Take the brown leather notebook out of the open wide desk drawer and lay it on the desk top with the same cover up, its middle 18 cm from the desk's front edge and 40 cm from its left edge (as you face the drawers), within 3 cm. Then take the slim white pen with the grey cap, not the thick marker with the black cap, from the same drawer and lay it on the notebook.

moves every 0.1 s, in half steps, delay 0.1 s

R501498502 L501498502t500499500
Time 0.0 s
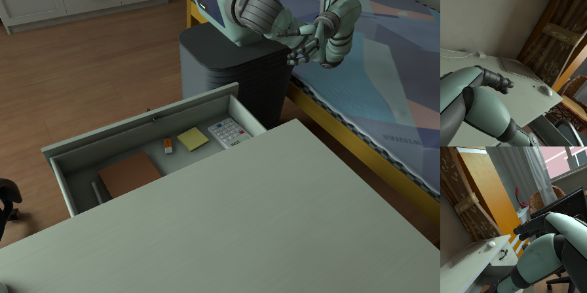C549 R432586497551525418418486444081t513490603i518589604m503590605e436555614 L548596414405527485483498599080t513510603i518411604m503411605e609642484

L496496499498504500500t500494501i500506501m500506500
L487494493495510497500t500489501i500511501m500512500
L471494483488522491500t500485501i500512501m500512500
R502496500 L453492472480534487500t500487500i500511500m500512500
L433488461473548483500t500489500i500511500m500512500e486500371
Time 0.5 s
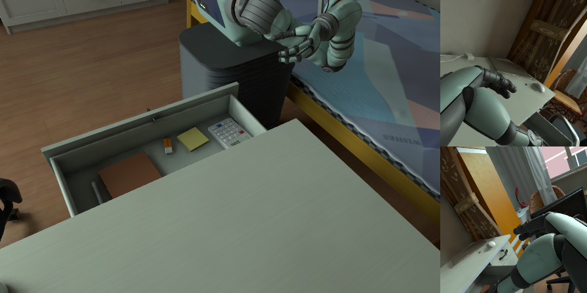C549 R432586497551525418418486444081t513490603i518589604m503590605e436555614 L541595410405532498500507600059t513496605i518424606m503424605e609642472

L418486456464560479500t500494500i500504500m500503500e469494347
L412486454456564479500t501478497i500514499m500508499e450488346
L412488456449564480500t500498500i500503500m500503500e437484358
L417488462445562483500t501487498i500510499m500507499e430474372
L422490465440562484500t499508501i500496500m500500501e426466388
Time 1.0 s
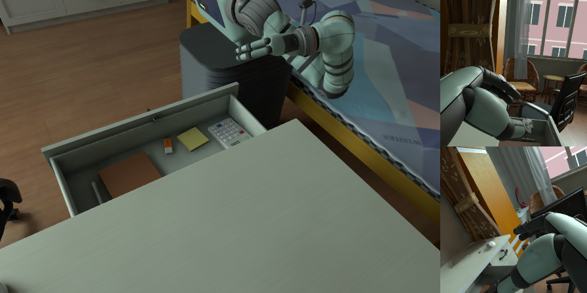C549 R432586496551525418418486445081t513490603i518589604m503590605e436555614 L518593399424557532559539571034t513482604i518436605m504434605e595637433

L425494468438560485500m500499500e424460404
L431496471437558489500i500495500
L434500476436556493500t500504500
L437502479434556492500
L443506480433556494500
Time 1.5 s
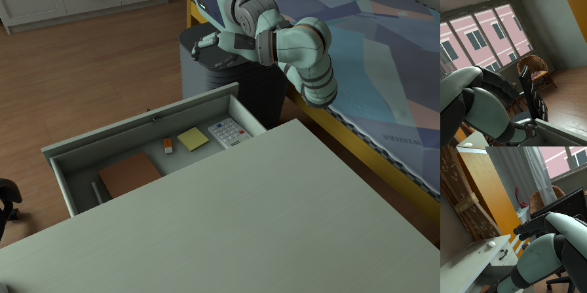C549 R432586496551525418418486445081t513490603i518589604m503590605e436555614 L500595390449583525585553498042t512488605i518433605m503433605e576624411

L446508483433554496500
L450512486433554496500
L452514486433554496500
L455518489433554496500
L459522490433556496500e447470481
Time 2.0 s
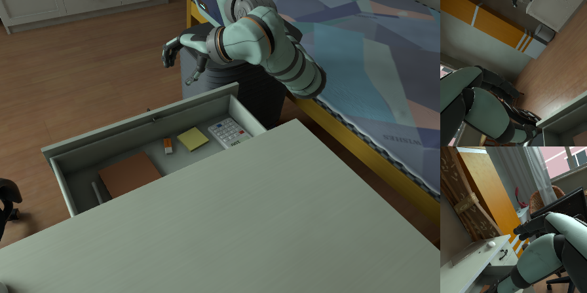C549 R432586496551525418418486445081t513490603i518589604m503590605e437555614 L486600384459591493566525429043t512488605i518433605m503433605e562609403

L461526491435556497500e446482483
L461528491435556495500e446490485
L465532494436558493500
L466536496436558491500
L468538496437558487500
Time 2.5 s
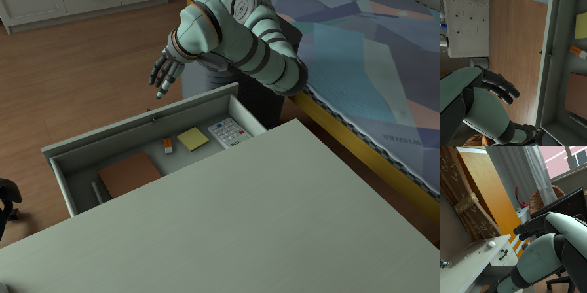C549 R432586496551525418418486445081t513490603i518589604m503590605e437555614 L475609380452580464517468407043t512488605i518433605m503433605e549608400

L470542495438558485500e462516495
L470546495441558482500e470510497
L470550497444558476500e472508497
L472554497445558470500e470510497
L472554497449556465500e466514498
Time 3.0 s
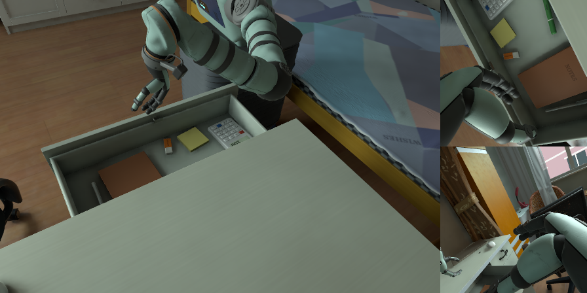C549 R432586497551525418418486444081t513490603i518589604m503590605e436555614 L466623378443567453460427444043t512488605i518433605m503433605e541611399

L474548496457550465500e467508498
L480542497466540469500e471506499
L487530501477528478500e477510501
L491516502485518486500e484508500
L498508501493508494500
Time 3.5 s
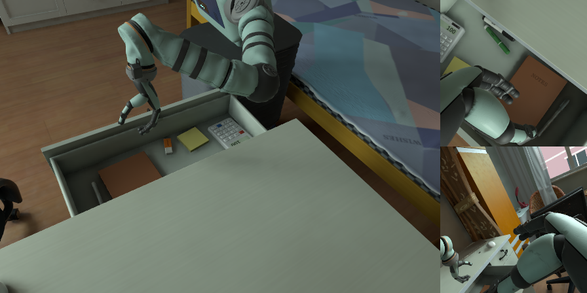C549 R432586497551525418418486444081t513490603i518589604m503590605e437555614 L460634377444568453429431485043t512488605i518433605m503433605e535612399

L500502502499502498500
hold
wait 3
L502496500
L503494503
L503494503
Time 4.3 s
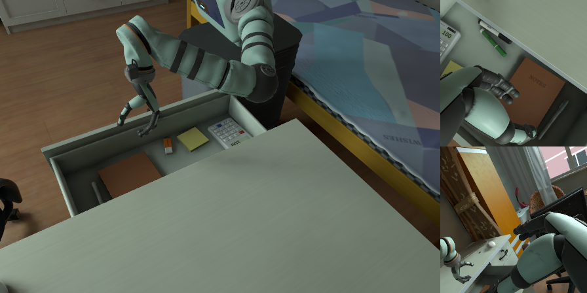C549 R432586496551525418418486444081t513490603i518589604m503590605e437555614 L460634376444569453428432486043t512488605i518433605m503433605e534612399

hold
hold
R501500502 L501500502
R498514501e478528499 L500514502e501496496
R493538496500500498500e447580508 L498536500e504496491
R482566490504500493500e425614503 L498548500500500498500e503512488
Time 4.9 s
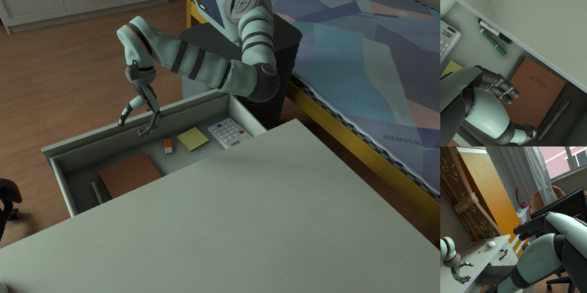C549 R432589496551525418418486445081t513490603i518589604m503590605e431562614 L460637377444569453428432486043t512488605i518433605m503433605e536611398

R473582485506500491500e439600489 L498544500e501522488
R476574488506500493500e463572483 L502526500e502522490
R491546494503498495500e479546487 L507506504499500504500e503514495
L507488504e502500499
hold
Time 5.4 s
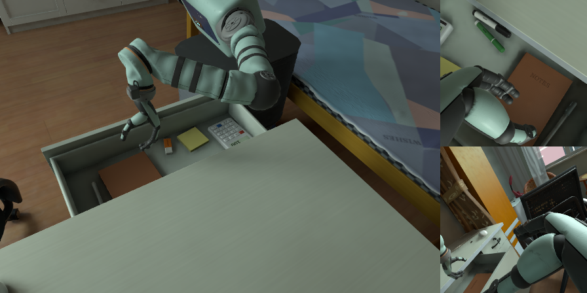C549 R426607492554525419418494444081t513490603i518589604m503590605e422580612 L460646376444568453428432486043t512488605i518433605m503433605e537614396

R502496507
hold
L500502500
L504502501
R503496505 L510506502499496498500
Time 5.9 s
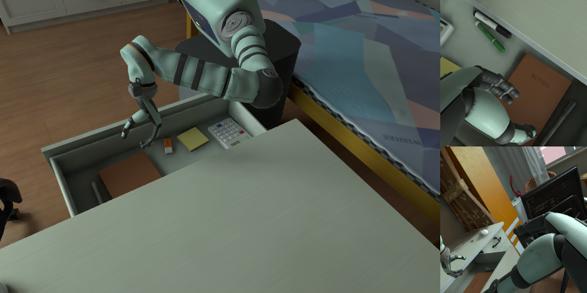C549 R426607493554525419418494444081t513490603i518589604m503590605e422579612 L460646377444568453428432486043t512488605i518433605m503433605e538614396

L516518500498488493500
L525536498496482489500
L532548495495476486500
L536552494495472485500
L538554495494472482500
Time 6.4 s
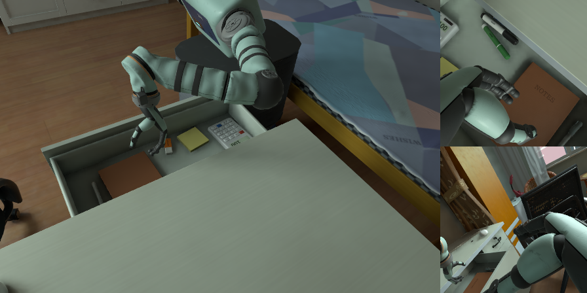C549 R426607493554525419418494444081t513490603i518589604m503590605e422579612 L467655375459571443425438477043t512488605i518433605m503433605e538615396

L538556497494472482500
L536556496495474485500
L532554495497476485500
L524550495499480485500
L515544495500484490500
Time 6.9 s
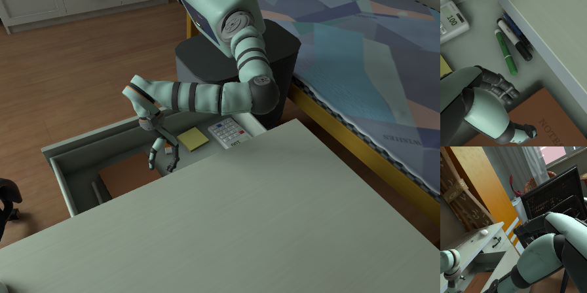C549 R426607493554525419418494444081t513490603i518589604m503590605e422579612 L477671373485573433424448460043t512488605i518433605m503433605e535620395

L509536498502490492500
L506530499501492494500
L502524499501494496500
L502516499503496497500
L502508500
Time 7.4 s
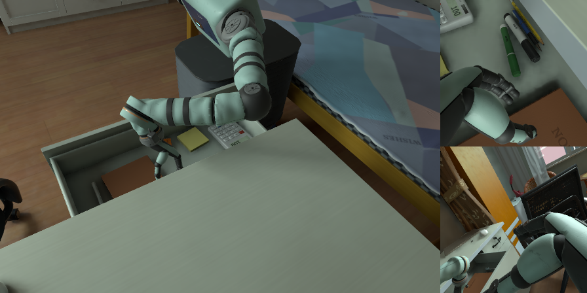C549 R426607493554525419418494444081t513490603i518589604m503590605e422579612 L479681372496575433425454453043t512488605i518433605m503433605e532625395

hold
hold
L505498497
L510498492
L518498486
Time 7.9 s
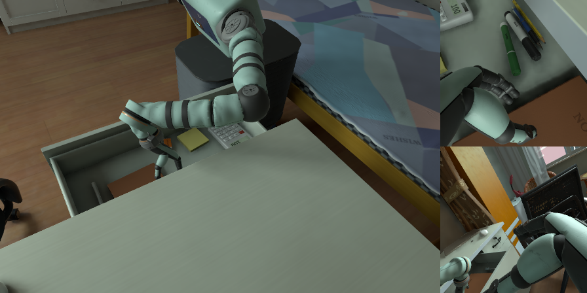C549 R426607493554525419418494444081t513490603i518589604m503590605e422579612 L480682371497575434425455452043t512488605i518433605m503433605e532625395

L521500480
L519500482
L513498489
hold
hold
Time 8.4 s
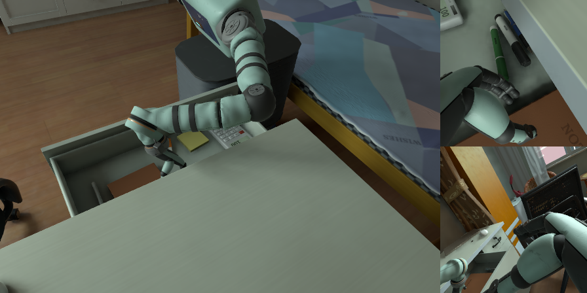C549 R426607493554525419418494444081t513490603i518589604m503590605e422579612 L484683367497575434425455452043t512488605i518433605m503433605e536624395

L501496502
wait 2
L494502499503500495500
L485504492507498489500
L473504485507498487500
L461502480505500489500
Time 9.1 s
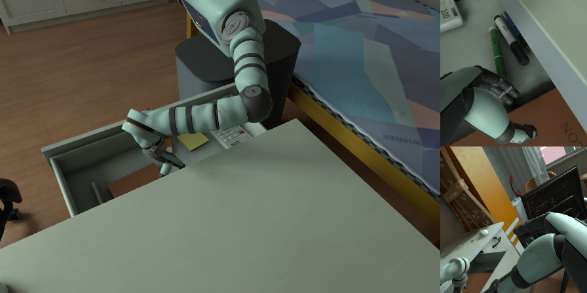C549 R426607493553525419418494444081t513490603i518589604m503590605e422579612 L482684366502577437423461450043t512488605i518433605m503433605e529627395

L458500478504500493500
L457500473503500495500m500502500
L456498471503502497500
L455498473501502496500
L457498475501500496500m500503500
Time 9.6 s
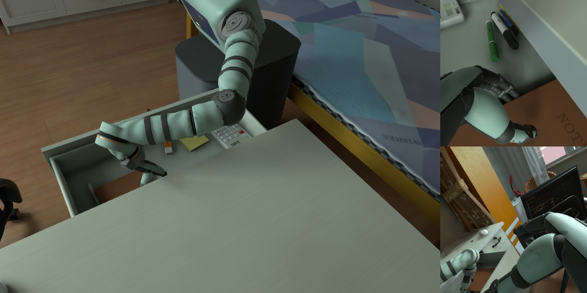C549 R426607493553525419418494444081t513490603i518589604m503590605e422579612 L470685358507580441420469448044t513488604i518433605m504431605e512632397

L460500476501500496500
L469502482m499502500
L480504489
L485504492m499502501
L489504495
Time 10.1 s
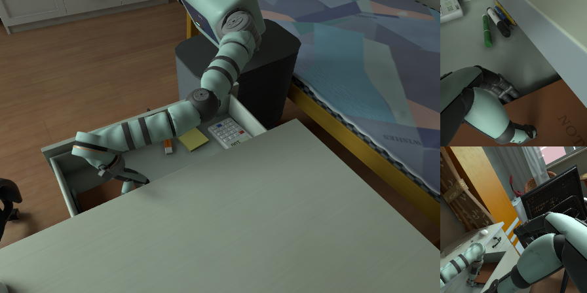C549 R426607493553525419418494444081t513490603i518589604m503590605e422579612 L461685353510581442420472448043t513488604i518433605m504433604e499636402

hold
hold
Li500502500m498505501
Lm498506501
L499504498i500503500m497506501
L497494497492500515500m497507501
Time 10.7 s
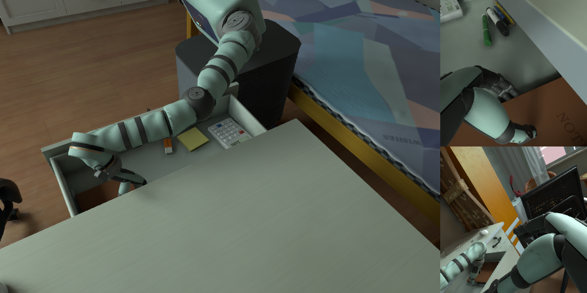C549 R426607493554525419418494444081t513490603i518589604m503590605e422580612 L461685353510581442419472448045t513488604i518431605m505430605e497636403

L497484497483500527500i499504500
L502474500477500536500m498511499
L505468503474500541500i499505500m499514498
L505464505473500545500m500518497
L503464505473500545500i500506500m500521497
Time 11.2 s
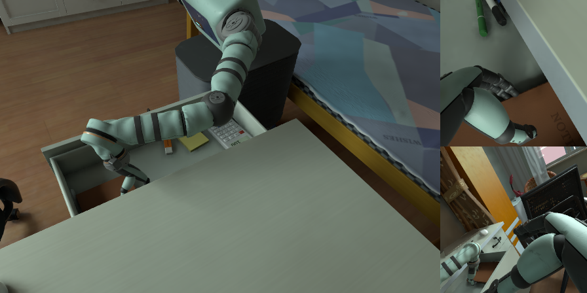C549 R426607493554525419418494443081t513490603i518589604m503590605e422580612 L461680353490569429430444456050t513488604i518430606m502422607e518632396

L501466502473500545500i500507500m500524496
L500470500473500545500i500503500m499527495
L498474500470500546500i500499500m499530494
L497478497470500548500i500497500m498533494
L493482494470500548500i500497500m497533493
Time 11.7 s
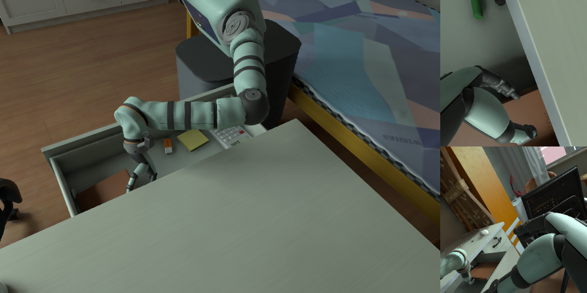C549 R427606493554525419418494443081t513490603i518589604m503590605e422580612 L463671354469542415458413473047t513489604i518435606m507423604e537627395

L489486493472500549500m496528495
L490492498472500547500m498509499
L497488503471502544500m498497505
L501488504471502544500m498489507e531512507
L501492504473502543500m500482507
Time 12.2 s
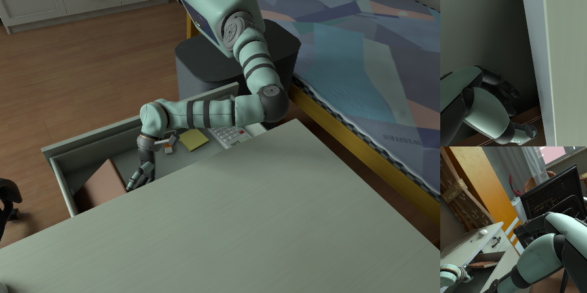C549 R426607492554525419418494444081t513490603i518589604m503590605e422579612 L461667353459503409497400499032t513488605i518433606m503454599e547626397

R503496505 L503498503479500536500m501482505
L501500502483500527500m501487503
L498500501490502514500m501493501
Lm500496500
L500494502498500501500
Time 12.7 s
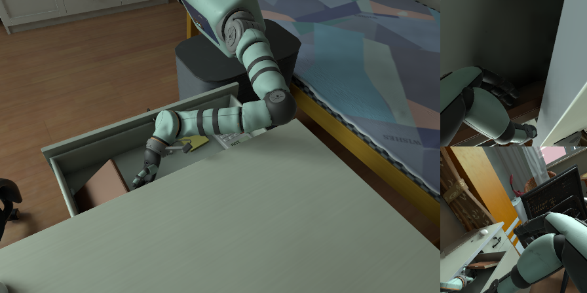C549 R426607493554525419418494443081t513490603i518589604m503590605e422579612 L461667353461479410522403513043t513488604i518433606m504433606e550630398

hold
L501496502500500500500
hold
Lm500501500
L500498500501500496500t500495500i500505500m500500499
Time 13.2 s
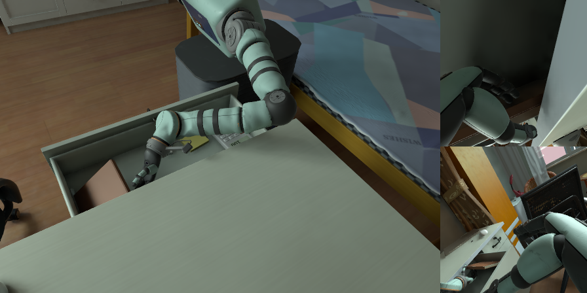C549 R426607493554525419418494444081t513490603i518589604m503590605e422579612 L461666353461479410522403513044t513489604i518433606m504431605e550630398

L496500501507500487500m500500499
L494500501513500479500t500495500i500505500m500500501
L492498500517500473500t500496500i500506500m500500501
L490494500519498472500t500496500i500501500
L487492501519498472500t500496500
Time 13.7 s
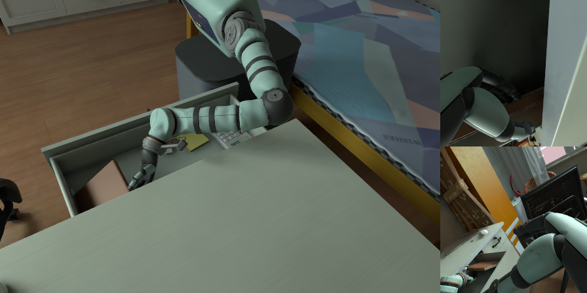C549 R426607493554525419418494444081t513490603i518589604m503590605e422579612 L460668353459496409504400503035t513483605i518439606m504430606e546629397

L487492501520500470500t500496500
L487494501520500470500t500496500
L486494499519500472500t500496500
L484496498519500472500t500496500
L484496496518500469500t500496500
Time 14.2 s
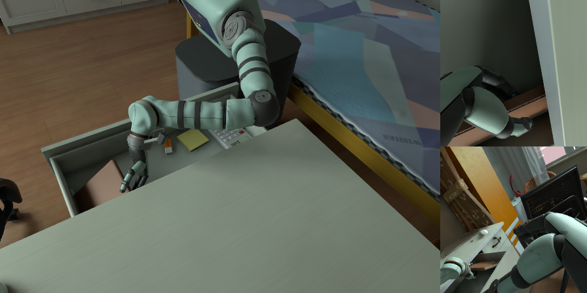C549 R426607493553525419418494444081t513490603i518589604m503590605e422579612 L456668353462524411476404484031t513477605i518437606m504430606e535630395

L484498496518500469500
L486498497517500473500t500496500
L488498497513500480500
L492496500509500488500t499496500
L498496501504500493500t499496500
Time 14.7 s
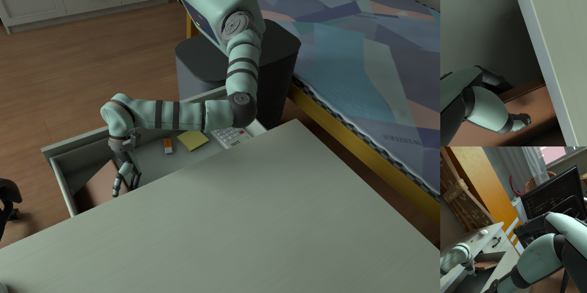C549 R426607493553525419418494444081t513490603i518589604m503590605e422579612 L452669351470546416454416470026t513472605i518437606m504430606e523632396

Lt500496500
Lt500496500
Lt500496500
Lt500496500
Lt500499499i500503499m500501499
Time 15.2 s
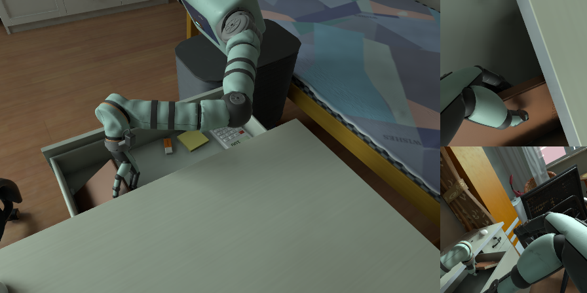C549 R426607493554525419418494444081t513490603i518589604m503590605e422579612 L452669352471547417452418470020t513466605i518437606m504430606e522632396

Lt501493496i500508498m500504499
Lt502484492i499514497m500507499
Lt503478488i499518495m500509498
L497496512t503480490
R503496505 L494496523500500498500t503482491i500519495m500504499
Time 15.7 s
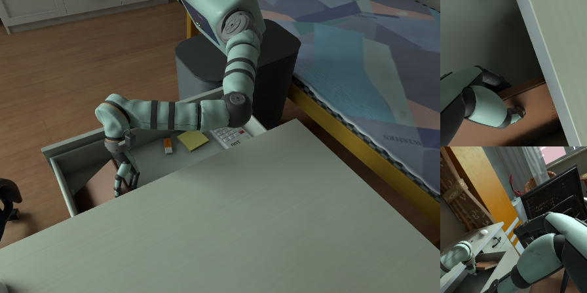C549 R426607493554525419418494444081t513490603i518589604m503590605e422579612 L452669352471547417452417469010t513461602i518438605m504437604e522632396

L485496537
L474496549
L469496554
L469494552
L475494543
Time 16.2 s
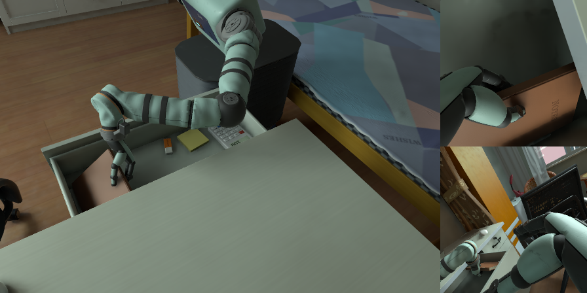C549 R426607493554525419418494444081t513490603i518589604m503590605e422579612 L446669363472548417452418469010t514461602i519439605m504437604e516633397

L482494531502500499500
L479484511509500490500
L473472493513500479500
L468464486517500471500
L467462482518500469500
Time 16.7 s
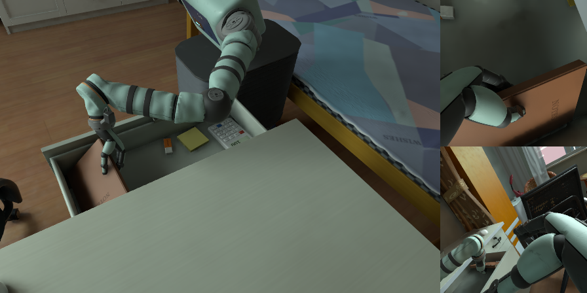C549 R426607493553525419418494444081t513490603i518589604m503590605e422579612 L439666367478557421443427463010t514461602i519439605m504437604e502629400

L466468479517500471500
L466474478516502475500
L470484480512502482500
L480496487507500487500
L493506494502500492500
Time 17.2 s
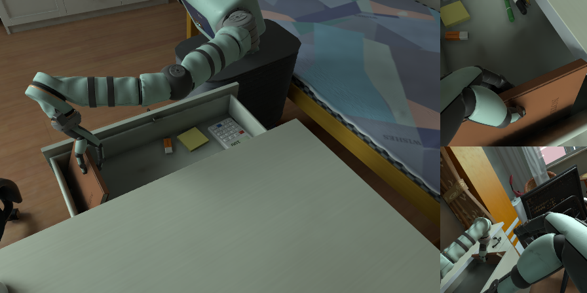C549 R426607493553525419418494444081t513490603i518589604m503590605e422579612 L430660361493573432428449453010t513461603i519439605m504437604e477622415

L500512498
L504514499500500500500
L506516499502500499500
L510512502503500495500
L513508505506500491500
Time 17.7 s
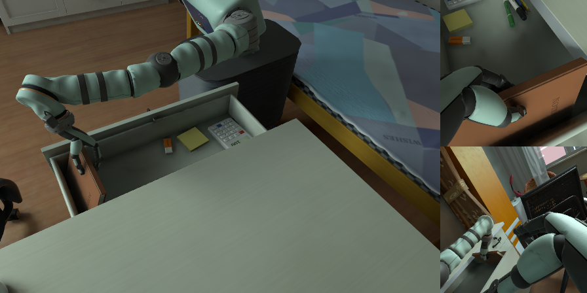C549 R426607494554525419418494444081t513490603i518589604m503590605e422580612 L430660362497574433426454452010t515461603i520439605m504437604e473622418

L519504509509500490500
L524500512509500488500t500483491
L529494515507500487500
L532488520507500487500
L538488523504500491500
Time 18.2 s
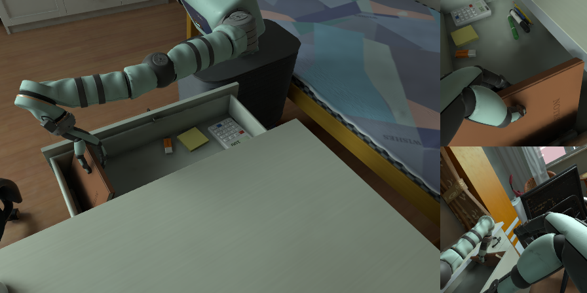C549 R426607493554525419418494444081t513490603i518589604m503590605e422579612 L434661364506579439421467449010t514461602i519439605m504437604e474622417

L547492528504500493500
L553498529
L549496528e551464467
L545490527e545462476
L541480526499498504500e544468480
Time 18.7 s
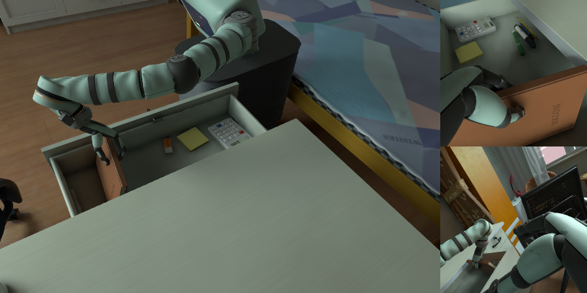C549 R426607493554525419418494443081t513490603i518589604m503590605e422579612 L445660371509580441419471449010t512461602i519439605m504437604e492611405

L538472523493498511500e550466481
L536462521490498518500e558462483
L536462523486500525500e564470482
L534466522482500531500t507483492m500506499e570486482
L530472522482500531500
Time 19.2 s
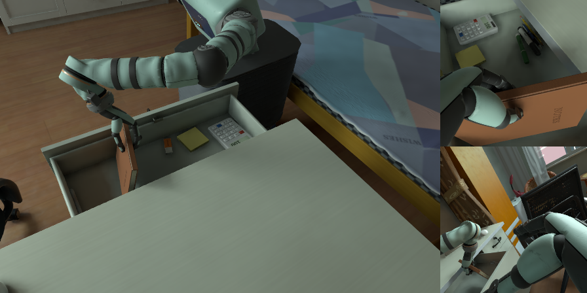C549 R426607493554525419418494443081t513490603i518589604m503590605e422579612 L454652377496574433425454453010t510461602i519441605m504435604e510602399

L528476519483498529500
L523480514486498523500
L514486510492500515500t508482491i498516495
L507490506496500507500
L503494503
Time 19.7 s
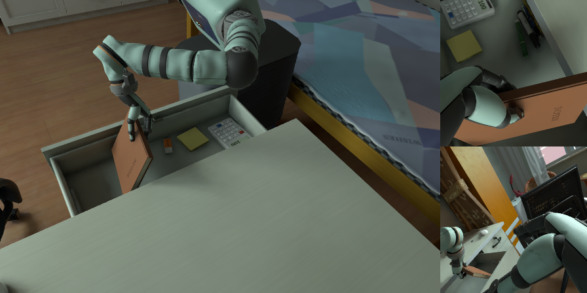C549 R426607493554525419418494444081t513490603i518589604m503590605e422579612 L459648380482563424437434460011t511462603i519441605m504436604e522602398

hold
hold
L493498496502498500500
L480504487504496501500
L463512475506494501500
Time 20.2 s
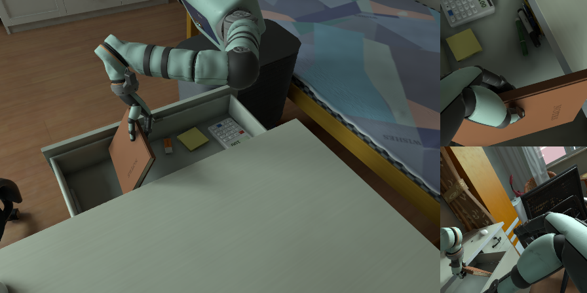C549 R426607493554525419418494444081t513490603i518589604m503590605e422579612 L458648379483563425438434458011t511462603i518441605m504436604e520602398

L446516467508492502500
L438518460510492502500
L436518458510492502500t508481490i498517494
L439516461508492502500
L443512464508492502500
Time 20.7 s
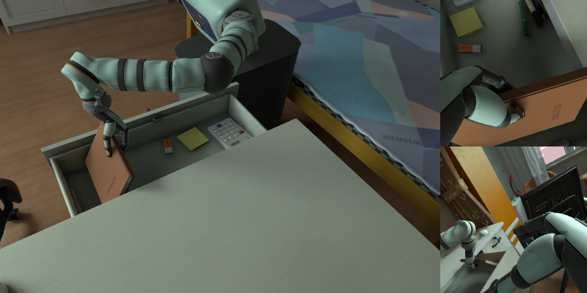C549 R426607493553525419418494444081t513490603i518589604m503590605e422579612 L442654368489570430442438447011t512462603i518441605m504437604e501609401

L454508470506496499500
L462504477503500497500
L467500482501500494500
L473498485501500494500
L487502495501500496500
